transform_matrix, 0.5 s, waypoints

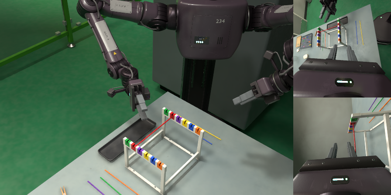R 583 -267 190, 95 30 0, 0 0 -100, 32. L 610 40 276, -18 -69 -71, -59 65 -48, 32. Camera 1443 -227 991, -76 -3 -65, -4 100 0
right matrix: 0.301 0.002 0.953 0.583 -0.953 0.001 0.301 -0.267 0.000 -1.000 0.002 0.190; gripper: 0.032
left matrix: -0.785 -0.594 -0.177 0.610 -0.335 0.647 -0.685 0.040 0.522 -0.479 -0.706 0.276; gripper: 0.032

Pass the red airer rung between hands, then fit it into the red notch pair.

right matrix: 0.300 0.001 0.954 0.583 -0.954 0.001 0.300 -0.269 -0.001 -1.000 0.001 0.206
left matrix: -0.786 -0.593 -0.176 0.610 -0.334 0.646 -0.686 0.041 0.521 -0.480 -0.706 0.275
